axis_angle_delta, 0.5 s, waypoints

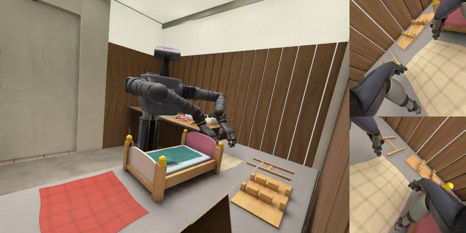R 445 141 83, 0 0 -100, 92 38 0, 96, tips 15 -12 123, 21 105 124, 4 106 125, -13 106 122, -28 104 102. L 406 329 84, 0 0 -100, -100 2 0, 96, tips 15 12 123, 21 -106 124, 4 -106 125, -13 -107 122, -28 -105 102. Base. Camera 1087 -548 390, -83 54 -16, 53 84 13

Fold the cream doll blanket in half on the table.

right position: 0.3 -0.4 -4.9; rotation: -0.03 0.01 -1.00 2.8; index: 0.0 0.0 0.0; middle: 0.0 0.0 0.0; ring: 0.0 0.1 0.0; little: 0.0 0.0 0.0
left position: 0.3 -0.3 -5.0; rotation: 0.02 0.06 -1.00 2.4; gripper: 9.6; thumb: 0.0 0.0 0.0; index: 0.0 0.1 0.0; middle: 0.0 0.1 0.0; ring: 0.0 0.0 0.0; little: 0.0 0.1 0.0
